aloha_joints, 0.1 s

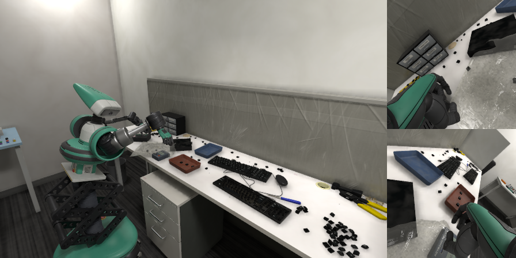R joints 135 25 -117 98 92 -103 147, 552 -151 83, 1 1 -100, 13 -99 -1, 9, tips 18 30 106, 18 65 107, 7 43 75, -10 40 66, -21 39 59. L joints 85 55 -61 124 50 -88 62, 547 155 80, 0 -1 -100, -100 -2 0, 10, tips 18 -29 107, 18 -65 108, 7 -43 74, -10 -40 66, -21 -39 60. Torso joints 108. Base. Camera -270 -1309 702, 65 69 -33, 72 -69 -1
[1.480, 0.955, -1.058, 2.162, 0.880, -1.539, 1.087, 0.10, 0.018, -0.029, 0.107, 0.018, -0.065, 0.108, 0.007, -0.043, 0.074, -0.010, -0.040, 0.066, -0.021, -0.039, 0.060, 2.352, 0.442, -2.041, 1.704, 1.597, -1.805, 2.562, 0.10, 0.018, 0.030, 0.106, 0.018, 0.065, 0.107, 0.007, 0.043, 0.075, -0.010, 0.040, 0.066, -0.021, 0.039, 0.059, 0.108, 0.000, 0.000, 0.000]

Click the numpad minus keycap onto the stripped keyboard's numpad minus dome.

[1.478, 0.959, -1.057, 2.163, 0.882, -1.536, 1.086, 0.10, 0.018, -0.029, 0.107, 0.018, -0.064, 0.108, 0.007, -0.044, 0.073, -0.010, -0.040, 0.065, -0.021, -0.039, 0.060, 2.351, 0.439, -2.041, 1.702, 1.598, -1.807, 2.563, 0.10, 0.018, 0.030, 0.106, 0.018, 0.065, 0.108, 0.007, 0.043, 0.075, -0.010, 0.040, 0.066, -0.021, 0.039, 0.060, 0.108, 0.006, 0.051, -0.009]
